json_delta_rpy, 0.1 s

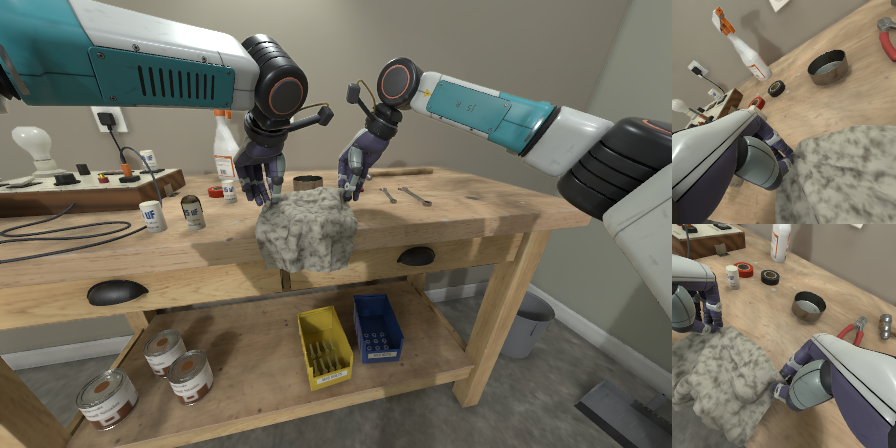R 655 -216 47, -28 32 -91, 96 8 -26, 0, tips 15 41 123, 21 54 121, 4 48 124, -12 48 120, -27 74 108. L 676 -67 45, 3 -4 -100, -96 -29 -1, 0, tips 16 -45 119, 21 -58 122, 4 -54 122, -12 -52 120, -27 -54 107. Camera 221 -33 182, 86 -32 -40, -35 -94 0

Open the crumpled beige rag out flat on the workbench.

{"right": {"position": {"x": 19.2, "y": -3.2, "z": 0.0}}, "left": {"position": {"x": 19.2, "y": -2.9, "z": -0.6}}}
